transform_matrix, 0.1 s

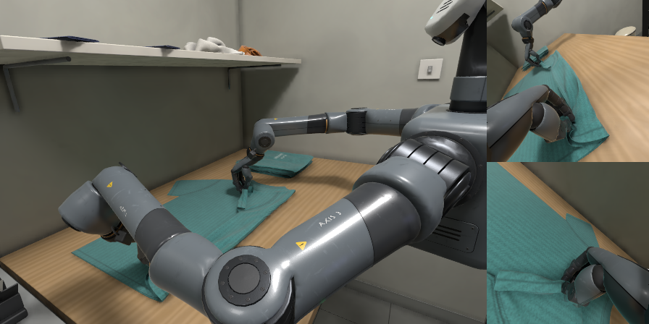R 661 -23 840, -14 -3 -99, 97 20 -14, 0, tips 17 42 122, 24 57 124, 6 56 124, -13 51 121. L 510 427 841, -6 -1 -100, -19 98 0, 1, tips 13 -48 119, 24 -57 125, 6 -75 125, -16 -81 121. Base. Camera 9 659 1251, 66 -69 -31, -73 -68 -3
right matrix: -0.198 0.971 -0.136 0.661 0.980 0.196 -0.025 -0.023 0.002 -0.138 -0.990 0.840; gripper: 0.000; thumb: 0.017 0.042 0.122; index: 0.024 0.057 0.124; middle: 0.006 0.056 0.124; ring: -0.013 0.051 0.121
left matrix: -0.979 -0.193 -0.063 0.510 -0.192 0.981 -0.014 0.427 0.065 -0.002 -0.998 0.841; gripper: 0.001; thumb: 0.013 -0.048 0.119; index: 0.024 -0.057 0.125; middle: 0.006 -0.075 0.125; ring: -0.016 -0.081 0.121
base: 0.000 0.000 0.000

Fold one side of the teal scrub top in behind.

right matrix: -0.200 0.970 -0.136 0.661 0.980 0.198 -0.025 -0.023 0.002 -0.138 -0.990 0.840; thumb: 0.023 0.074 0.103; index: 0.022 0.034 0.113; middle: 0.006 0.045 0.119
left matrix: -0.979 -0.193 -0.060 0.512 -0.193 0.981 -0.014 0.427 0.062 -0.002 -0.998 0.841; gripper: 0.000; thumb: 0.024 -0.074 0.103; index: 0.022 -0.034 0.114
